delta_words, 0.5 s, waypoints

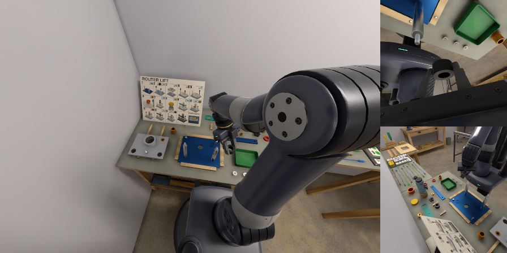R 183 514 272, 32 85 -41, 79 0 61, 37. Base. Head 9 52. Camera 707, 0 79 62, 100 0 0

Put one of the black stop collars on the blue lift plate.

R left 54 up 4 away 25 tipaway 0 close 36 B500500500 E499500
